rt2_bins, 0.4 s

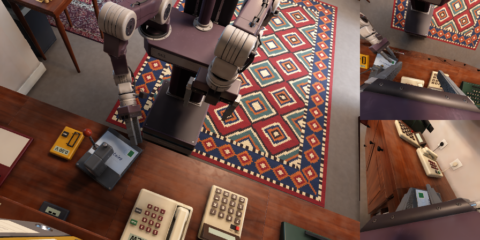R 526 -73 57, 72 52 -45, 60 -15 79, 40. L 452 128 348, 0 0 -100, 0 100 0, 110. Camera 822 94 948, -45 -4 -89, -33 94 13

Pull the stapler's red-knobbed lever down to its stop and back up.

0 126 129 142 113 130 139 154 128 128 128 128 128 128 0
